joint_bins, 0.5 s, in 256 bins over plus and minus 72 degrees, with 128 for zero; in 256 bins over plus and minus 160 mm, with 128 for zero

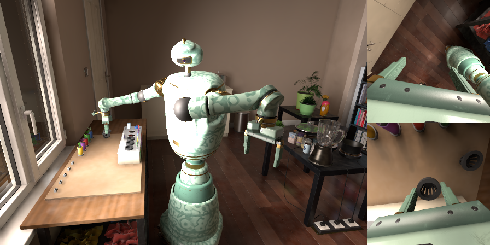R joints -11 67 17 79 99 -99 38, 324 -645 129, 1 -2 -100, -42 -91 1, 57. L joints 103 13 73 113 33 127 7, 212 580 392, 0 0 -100, 0 -100 0, 110. Torso joints 322. Base. Camera 878 970 772, -59 -73 -33, -78 62 1

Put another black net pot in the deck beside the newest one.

80 110 182 181 141 99 140 124 128 128 128 128 128 128 128 255 128 128 128 128
